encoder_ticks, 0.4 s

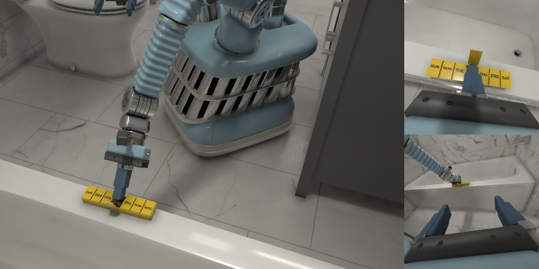R joints -7 18 0 145 120 47 7, 435 6 244, 47 84 -27, 87 -50 -2, 94. L joints 24 44 -8 97 49 -29 138, 596 557 38, 49 55 -68, 75 -66 0, 0. Torso joints 186. Camera 636 1120 712, -31 -67 -68, -91 42 0
1967,2255,2042,3695,3416,2585,2130,94,2323,2548,1957,3154,2605,1724,3618,0,186

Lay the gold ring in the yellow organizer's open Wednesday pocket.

1967,2257,2042,3695,3417,2586,2128,94,2249,2537,1848,3084,3039,1869,3233,26,186
